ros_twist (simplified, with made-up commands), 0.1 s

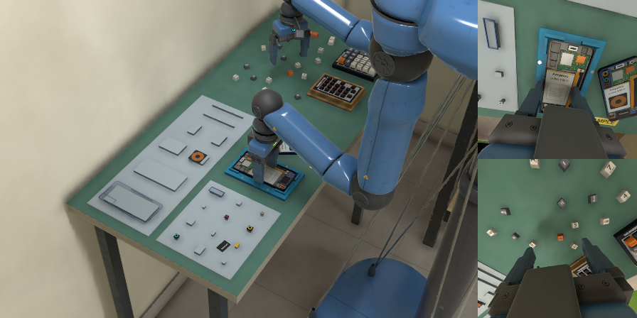R 589 -235 967, 0 0 -100, -50 -87 0, 94. L 388 175 926, 0 -1 -100, 7 -100 1, 56. Base. Camera -253 1144 2128, 42 -57 -71, -80 -60 0

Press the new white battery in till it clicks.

right_twist: {linear: {x: 0.000, y: 0.000, z: 0.000}, angular: {x: 0.00, y: 0.00, z: 0.00}}
right_gripper: {position: 0.094}
left_twist: {linear: {x: 0.000, y: -0.014, z: 0.008}, angular: {x: 0.00, y: 0.00, z: 0.00}}
left_gripper: {position: 0.065}
cmd_vel: {linear: {x: 0.000, y: 0.000}, angular: {z: 0.00}}
